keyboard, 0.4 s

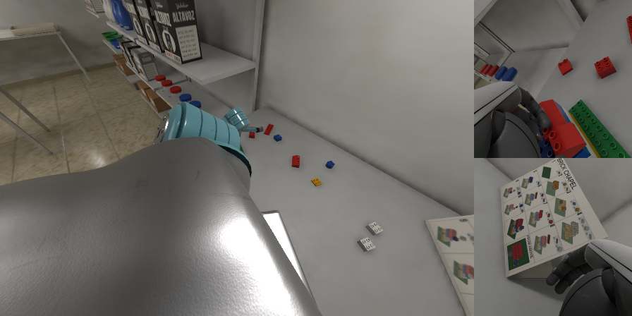R 449 347 -289, 0 100 0, 88 0 48, 51, tips 15 14 124, 21 80 125, 4 79 125. L -12 500 533, 0 100 0, 25 0 -97, 24, tips 17 -20 106, 16 -74 107, 6 -43 74. Base. Head 78 49. Camera 584, 0 75 66, 100 0 0

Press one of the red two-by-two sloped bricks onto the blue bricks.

L> a1 x15 thumb 1 -10 0 index 1 12 0
